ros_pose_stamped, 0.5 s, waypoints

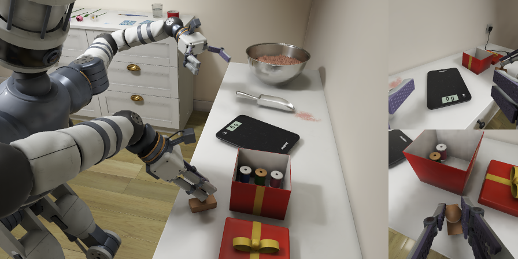R 455 20 70, 60 30 -74, 45 -89 0, 26. L 371 414 201, 79 -54 -29, -56 -83 2, 120. Camera 595 -480 569, -26 79 -55, 95 31 0
right_pose: {position: {x: 0.4549, y: 0.0197, z: 0.0702}, orientation: {x: -0.908, y: -0.215, z: -0.349, w: 0.082}}
right_gripper: {position: 0.0256}
left_pose: {position: {x: 0.3715, y: 0.4141, z: 0.2008}, orientation: {x: 0.770, y: -0.229, z: 0.567, w: 0.182}}
left_gripper: {position: 0.1200}

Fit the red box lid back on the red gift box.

right_pose: {position: {x: 0.4549, y: 0.0197, z: 0.0712}, orientation: {x: -0.909, y: -0.215, z: -0.348, w: 0.082}}
right_gripper: {position: 0.0525}
left_pose: {position: {x: 0.3714, y: 0.4141, z: 0.2008}, orientation: {x: 0.770, y: -0.229, z: 0.567, w: 0.182}}
